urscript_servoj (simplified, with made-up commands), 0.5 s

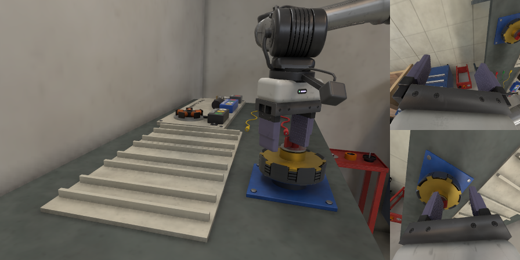R joints 66 54 -74 89 76 -86 -30, 554 -363 108, 0 0 -100, 90 -44 -1, 56. L joints 98 10 -82 98 100 -98 89, 446 -50 341, 0 0 -100, 0 -100 0, 94. Torso joints 306. Base. Camera 1004 -195 249, -75 -61 -27, -64 77 2
right: servoj([1.1516, 0.9378, -1.2915, 1.5499, 1.3333, -1.5045, -0.5253])
right: rq_move(103)
left: servoj([1.7168, 0.1785, -1.4290, 1.7088, 1.7379, -1.7160, 1.5541])
left: rq_move(0)
set_torso([0.306])
set_base([0.000, 0.000, 0.0000])

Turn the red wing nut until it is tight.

right: servoj([1.1515, 1.0551, -1.3249, 1.6072, 1.3640, -1.4546, -0.8196])
left: servoj([1.7168, 0.1796, -1.4287, 1.7100, 1.7385, -1.7164, 1.5542])
